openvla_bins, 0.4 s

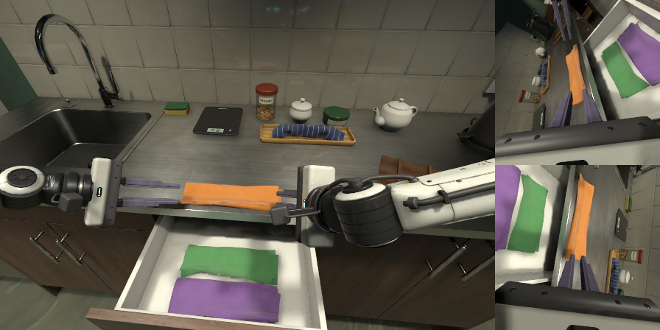R 82 79 514, -23 8 97, 6 -99 10, 14. L -181 69 539, 77 12 63, -10 99 -7, 25. Base. Head 5 40. Camera 1360, 0 -77 -64

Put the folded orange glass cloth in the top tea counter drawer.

126 126 130 114 133 128 50 130 126 129 152 126 165 50 128 128 128 128 128
